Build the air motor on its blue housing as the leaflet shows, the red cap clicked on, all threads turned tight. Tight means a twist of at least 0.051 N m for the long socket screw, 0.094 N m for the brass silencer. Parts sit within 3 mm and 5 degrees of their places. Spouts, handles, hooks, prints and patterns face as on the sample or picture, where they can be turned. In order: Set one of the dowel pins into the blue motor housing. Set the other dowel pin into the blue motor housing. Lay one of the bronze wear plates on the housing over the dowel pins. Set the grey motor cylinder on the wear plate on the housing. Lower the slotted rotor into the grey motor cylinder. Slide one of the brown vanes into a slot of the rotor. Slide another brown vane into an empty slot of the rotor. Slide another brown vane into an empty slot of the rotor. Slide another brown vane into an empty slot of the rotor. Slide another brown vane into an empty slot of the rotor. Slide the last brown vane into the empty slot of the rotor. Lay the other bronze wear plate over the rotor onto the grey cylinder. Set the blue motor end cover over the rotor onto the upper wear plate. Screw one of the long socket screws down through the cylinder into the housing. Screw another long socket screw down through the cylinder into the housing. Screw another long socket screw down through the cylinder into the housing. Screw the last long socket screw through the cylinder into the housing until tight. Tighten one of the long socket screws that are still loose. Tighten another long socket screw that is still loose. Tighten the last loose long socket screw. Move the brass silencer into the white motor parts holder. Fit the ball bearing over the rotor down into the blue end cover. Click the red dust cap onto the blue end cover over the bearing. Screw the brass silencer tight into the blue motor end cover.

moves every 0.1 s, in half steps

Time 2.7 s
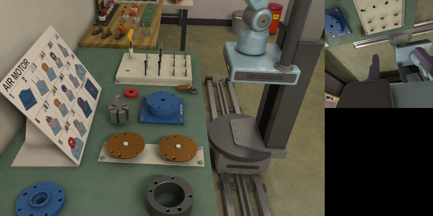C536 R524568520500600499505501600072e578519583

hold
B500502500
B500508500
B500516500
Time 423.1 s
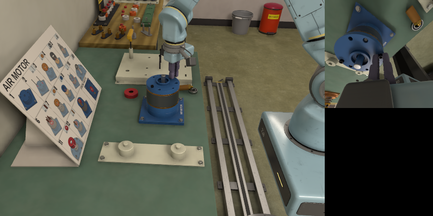C536 R510620458499600500578501562008e557506433

R497500503498614499500
R497498503500616500500
R499498504500616500500
R500500503500614500500
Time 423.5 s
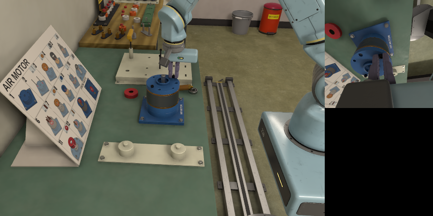C536 R510620459499600500598500479008e551506426

R502500504500614500500
R503500503500616500500e481506470
R503500503500616500500
R504500501500614500500
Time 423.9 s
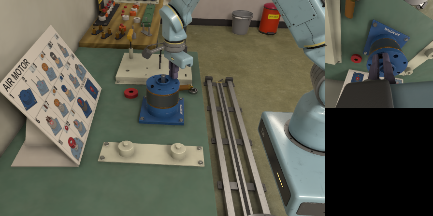C536 R510620460499600500545500411008e546508418

R503500500500614500500
R504500498500616500500
R504498498500614500500
R504500495500616500500
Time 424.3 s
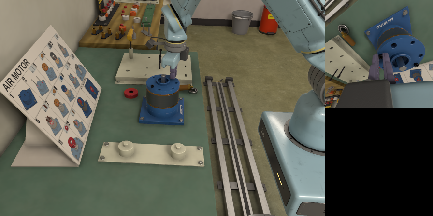C536 R511620460499600500460500408008e540512409

R503498497500604500500e476518463
R501498496500576500500
R501498496500548500510
R500498497500522500506
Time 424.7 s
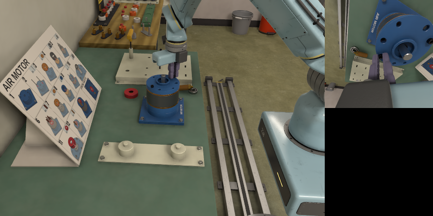C536 R512620460499600500414500448009e536515403

hold
hold
hold
hold
R500500500500472500500
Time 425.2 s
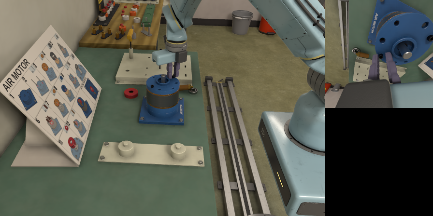C536 R512620460500600500413500451014e535515402

R500502503500444500500
R499502504499416502500
R496500505500394500500
R495498506500384500500
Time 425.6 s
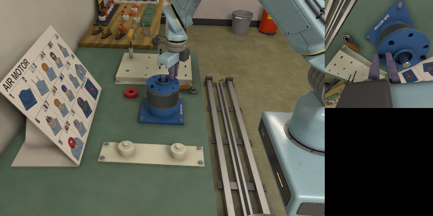C536 R512620460499600500456500410014e540512409

R492500503500386500500
R492500501500384500500
R494500498500384500500
R495500496500384500500e529488543
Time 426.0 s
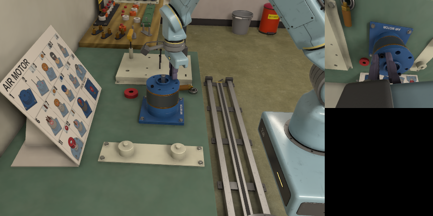C536 R510620460499600500542500409014e545508418

R495500496500386500500
R495500496500384500500
R495500493500386500500
R498500493500386500500
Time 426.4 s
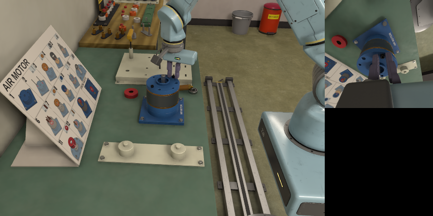C536 R509620459499600500597501475014e551507426

R501500493500386500500
R501500493501384498500
R504500493501386498500
R505500494500384500500
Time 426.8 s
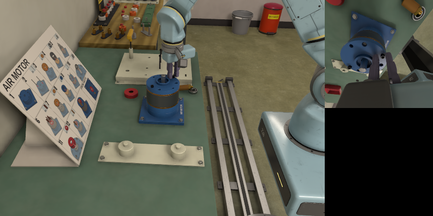C536 R509620458500600500580500560014e556506433

R507500495500386500500
R505500497500386500500
R507500498500386500500e526504541
R507500501500386500500
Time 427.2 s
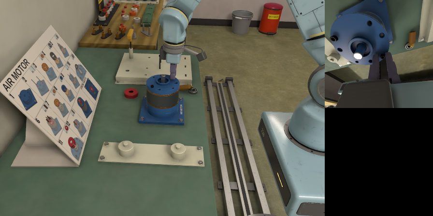C536 R511620457500600500505500600014e561506440

R509500502500384500500
R507502501500384500500
R506500505500386500500
R505500507500388500500
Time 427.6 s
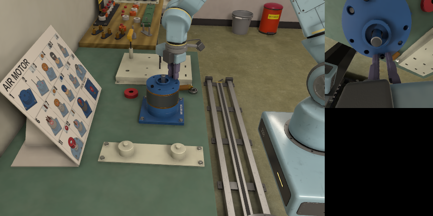C536 R512620458500600500426500567014e566507448

R503500505498390499500
R502500507498392499500
R499500507499392502500
R500500506499394502500
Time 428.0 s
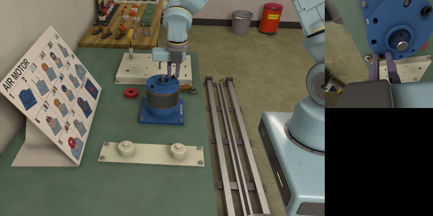C536 R513619459500600500401500490014e571511456

R498500506500392500500
R496502505500396500500e522530548
R496502505500394500500e535552573
R496500505500406500500e534556571
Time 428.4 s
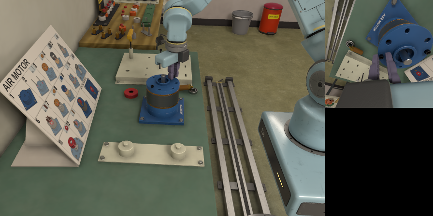C536 R512620460500600500440500420014e576518467

R494500500500426500500
R495500496500450500486
R497500497500476500500
hold
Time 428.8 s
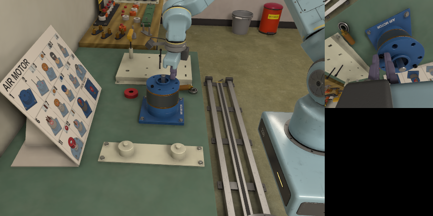C536 R511619460499600500476500403009e578522472

R498500499498500499500
hold
R498500499
hold
hold
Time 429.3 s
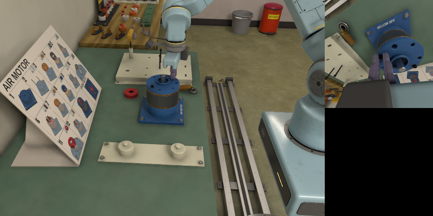C536 R511619460500600499476499403008e578522472

R498500499500524500500
R501500498500552500500
R503500497500578500500e481464457
R503500497500598500500e466446429
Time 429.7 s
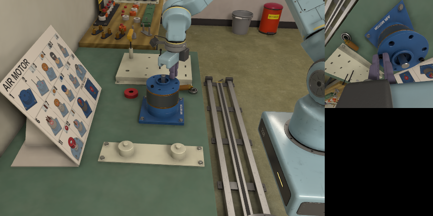C536 R512619460500600499444499417008e576518468

R501500496502604501500
R501500496503608500500
R501500496500608500500
R500500494500608500500
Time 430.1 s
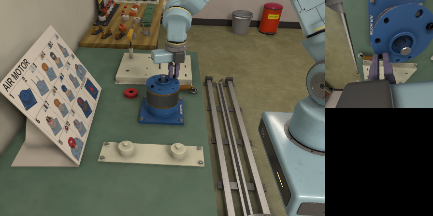C536 R512620459499600499401499483008e571512457

R500500494500612500500
R497500495500614500500
R497500495501614498500
R495500496501616498500
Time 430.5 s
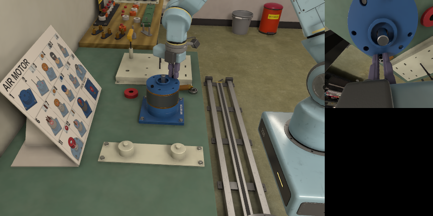C536 R512620458499600499423500564008e567508449

R495500496500616500500
R494500498500616500500
R494500498500614500500
R494500500500616500500
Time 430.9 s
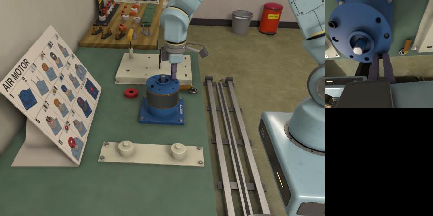C536 R511620458499600500501500600008e562506441

R494500500500616500500
R496500502500616500500
R496500502498616499500
R496500502498616499500
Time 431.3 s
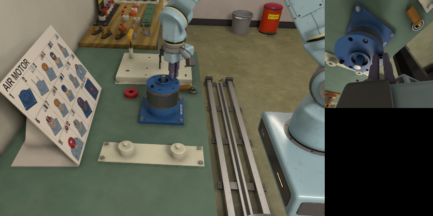C536 R510620458499600500579501562008e556506433

R497500503500614500500
R497500503500616500500e480502472
R500500503498616499500
R500500503498616499500
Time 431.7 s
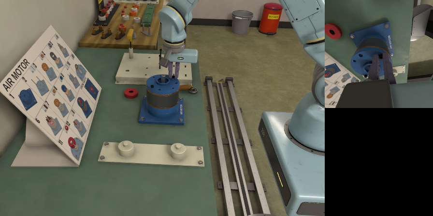C536 R510620459499600500598501478008e552506427

R500500503500614500500
R502500501500614500500
R502500501500614500500
R503500500500614500500
